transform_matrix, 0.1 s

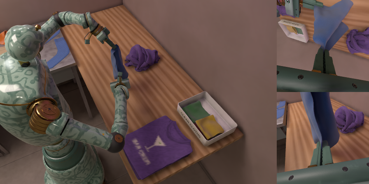R 490 40 987, 31 87 -39, 95 -28 13, 2. L 511 128 1171, 51 -34 -79, 22 94 -26, 2. Base. Camera 191 -871 1984, 27 58 -77, 89 -45 -3
right matrix: -0.003 0.952 0.306 0.490 0.415 -0.277 0.867 0.040 0.910 0.130 -0.394 0.987; gripper: 0.002
left matrix: -0.832 0.219 0.510 0.511 0.042 0.941 -0.335 0.128 -0.553 -0.258 -0.792 1.171; gripper: 0.002
base: 0.000 0.000 0.000

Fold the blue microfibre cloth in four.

right matrix: -0.009 0.948 0.318 0.491 0.492 -0.273 0.827 0.026 0.871 0.164 -0.464 0.994; gripper: 0.000
left matrix: -0.849 0.092 0.520 0.508 -0.088 0.946 -0.311 0.131 -0.520 -0.310 -0.796 1.167; gripper: 0.000
